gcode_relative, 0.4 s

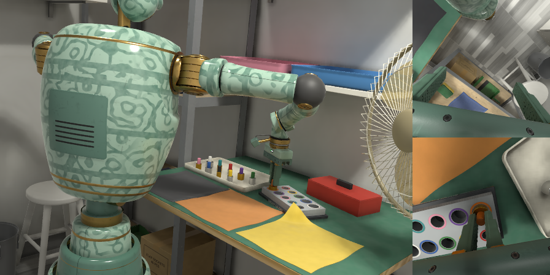R 337 -459 61, 1 1 -100, 76 65 2, 13. L 341 169 233, 0 0 -100, 0 100 0, 110. Base. Camera -1096 -669 519, 93 30 -22, 33 -94 8

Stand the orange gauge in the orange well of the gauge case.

T1 G91 G1 X0.0 Y-0.4 Z-9.3 A0.0 B0.0 C0.0 S0.0
